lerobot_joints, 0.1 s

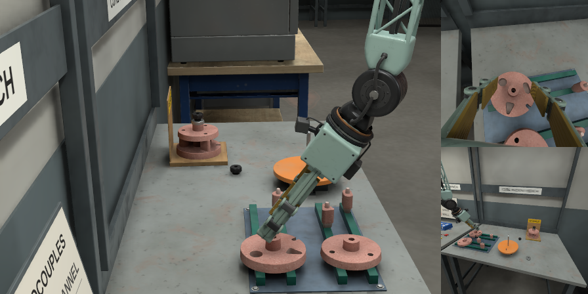R joints -3 49 123 -151 26 -7, 838 -22 105, 52 -18 -83, -33 -94 0, 84. Torso joints 281. Base. Camera 943 1118 683, 0 -94 -35, -100 0 -2
{"j1.pos": -3.5, "j2.pos": 49.1, "j3.pos": 122.5, "j4.pos": -151.5, "j5.pos": 26.0, "j6.pos": -6.8, "grip.pos": 48, "t1.pos": 280.5, "forward.pos": 0.0, "left.pos": 0.0, "turn_left.pos": 0.0}

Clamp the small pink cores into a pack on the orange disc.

{"j1.pos": -3.2, "j2.pos": 50.9, "j3.pos": 122.3, "j4.pos": -153.8, "j5.pos": 27.2, "j6.pos": -4.6, "grip.pos": 30, "t1.pos": 280.3, "forward.pos": -0.1, "left.pos": 0.0, "turn_left.pos": 0.0}
